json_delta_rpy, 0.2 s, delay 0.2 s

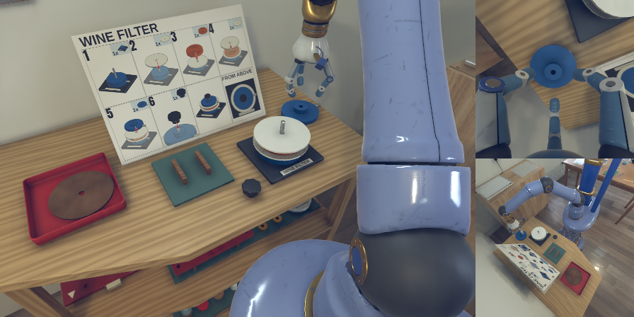R 495 -377 90, 0 1 -100, 91 40 1, 63, tips 0 -42 147, 33 19 147, -33 19 147. Base. Camera 64 228 526, 54 -46 -70, -65 -76 0

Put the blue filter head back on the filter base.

{"arm": {"position": {"x": 0.1, "y": -0.3, "z": -2.5}, "grip": 0.42, "thumb": {"thumb_x": 0.0, "thumb_y": 3.9, "thumb_z": 0.0}}}
